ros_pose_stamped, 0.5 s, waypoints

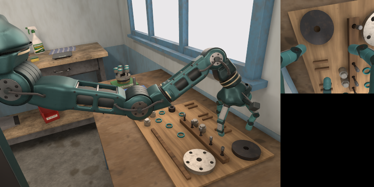R 694 -113 84, -1 1 -100, -83 56 1, 95, tips 0 -56 152, 48 28 152, -48 28 152. Base. Camera 286 -580 498, 20 88 -43, 96 -27 -10
pose: {position: {x: 0.6940, y: -0.1130, z: 0.0840}, orientation: {x: 0.469, y: -0.883, z: -0.005, w: 0.002}}
gripper: {position: 0.0947}
thumb: {thumb_x: 0.0000, thumb_y: -0.0560, thumb_z: 0.1523}
index: {index_x: 0.0482, index_y: 0.0278, index_z: 0.1521}
middle: {middle_x: -0.0479, middle_y: 0.0277, middle_z: 0.1523}
base: {forward: 0.0000, left: 0.0000, turn_left: 0.000}

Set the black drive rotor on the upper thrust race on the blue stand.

pose: {position: {x: 0.7154, y: -0.1710, z: 0.0592}, orientation: {x: 0.445, y: -0.896, z: 0.001, w: 0.000}}
gripper: {position: 0.0950}
thumb: {thumb_x: 0.0000, thumb_y: -0.0561, thumb_z: 0.1523}
index: {index_x: 0.0491, index_y: 0.0279, index_z: 0.1521}
middle: {middle_x: -0.0484, middle_y: 0.0275, middle_z: 0.1523}
base: {forward: -0.0001, left: 0.0000, turn_left: 0.000}
